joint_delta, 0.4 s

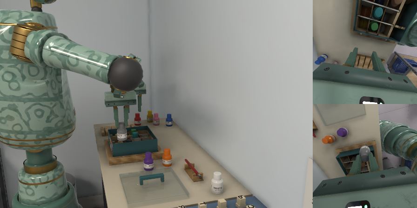R joints 77 39 -93 130 -144 108 -33, 318 -128 963, 0 0 -100, -100 0 0, 23. L joints 67 31 -77 109 106 -117 24, 408 108 949, 0 0 -100, -100 0 0, 42. Torso joints 389. Base. Camera 180 -1192 1299, 24 94 -24, 97 -25 -2

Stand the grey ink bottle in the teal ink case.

R503289505325511509530495 L463655571488498540307500 B500500500
